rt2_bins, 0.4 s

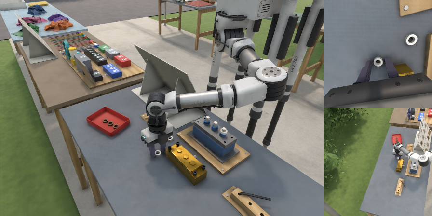R 708 116 16, 0 0 -100, -100 1 0, 38. Base. Camera 1037 599 639, -48 -66 -58, -81 58 0

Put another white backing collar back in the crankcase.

0 128 128 128 127 127 128 213 128 128 128
